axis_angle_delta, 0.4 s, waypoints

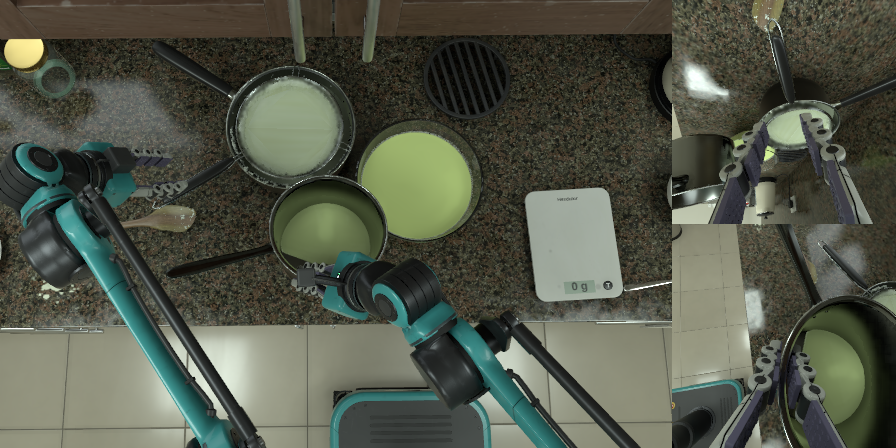R 523 267 1163, 16 52 -84, 94 -34 -3, 8. L 693 487 1170, 26 -43 -87, 86 51 0, 40. Camera 424 223 2126, 19 -1 -98, -1 -100 0

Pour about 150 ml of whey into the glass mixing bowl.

right position: 2.7 -4.7 2.7; rotation: 0.36 0.71 -0.61 16.9; gripper: 0.0
left position: -0.1 0.0 0.0
